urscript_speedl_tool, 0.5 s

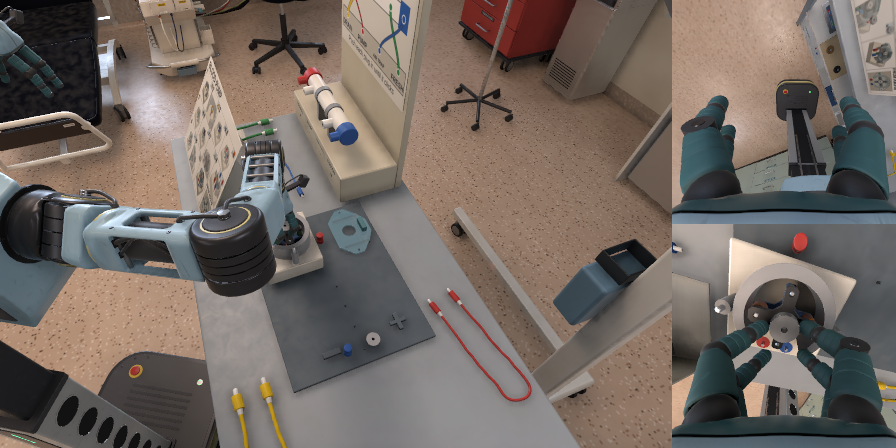R -137 734 579, 0 100 0, 61 0 -79, 30, tips 19 -23 131, 19 23 131, -19 23 131, -19 -23 131. L -694 492 802, 0 100 0, 99 0 -16, 112, tips 19 66 131, 19 -66 131, -19 -66 131, -19 66 131. Base. Camera 848, 0 78 63, 100 0 0

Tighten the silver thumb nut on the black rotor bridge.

speedl(in_tool([0.018, 0.033, 0.000, 0.00, 0.00, -2.11]), a=5) # right
rq_move(187) # right
set_thumb([0.000, 0.000, 0.000]) # right
set_index([0.000, 0.000, 0.000]) # right
set_middle([0.000, 0.000, 0.000]) # right
set_ring([0.000, 0.000, 0.000]) # right
speedl(in_tool([0.000, 0.000, 0.000, 0.00, 0.00, 0.00]), a=5) # left
rq_move(0) # left
set_thumb([0.000, 0.000, 0.000]) # left
set_index([0.000, 0.000, 0.000]) # left
set_middle([0.000, 0.000, 0.000]) # left
set_ring([0.000, 0.000, 0.000]) # left
set_base([0.000, 0.000, 0.000])
